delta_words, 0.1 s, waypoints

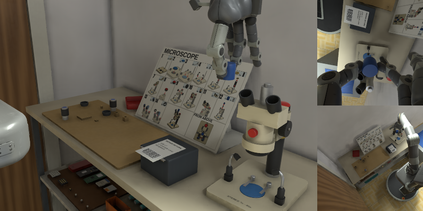R 161 163 728, 2 100 3, 63 -4 78, 28, tips 0 -27 175, 30 97 176, 0 24 177, -30 102 174. Base. Camera 473, 0 34 94, 100 -1 0

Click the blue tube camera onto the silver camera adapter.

R right 60 up 21 near 46 cw 1 close 14t500529488i500500500m500457478r500507495 B500500500
